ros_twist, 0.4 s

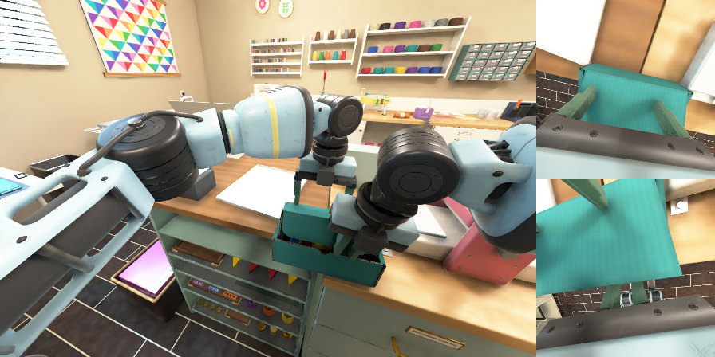R 492 -43 946, 16 14 -98, 2 -99 -14, 17. L 599 16 968, 0 0 -100, 2 -100 0, 100. Base. Head 18 30. Camera 226 28 1239, 82 27 -50, 31 -95 0

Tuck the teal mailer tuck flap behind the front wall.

right_twist: {linear: {x: 0.000, y: 0.000, z: 0.000}, angular: {x: 0.00, y: 0.00, z: 0.00}}
right_gripper: {position: 0.018}
left_twist: {linear: {x: -0.007, y: 0.000, z: -0.014}, angular: {x: 0.00, y: 0.00, z: 0.00}}
left_gripper: {position: 0.100}
cmd_vel: {linear: {x: 0.000, y: 0.000}, angular: {z: 0.000}}
head: {pan: 0.00, tilt: 0.00}
